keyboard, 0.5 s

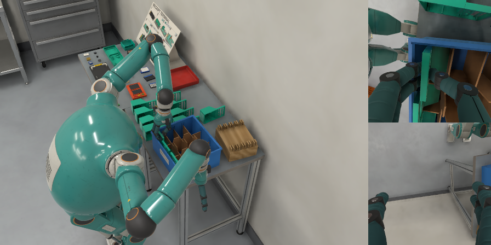R 52 1158 818, -1 100 0, -34 0 94, 126, tips 0 -75 146, 12 74 147, -12 74 147. L -105 1297 1237, -12 99 -6, 84 13 52, 0, tips 0 4 145, 12 -8 146, -12 -8 146. Base. Camera 2201, 0 70 72, 100 0 0

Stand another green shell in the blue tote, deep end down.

L> d3 w1 thumb 0 7 2 index 0 -5 1 middle 0 -6 2
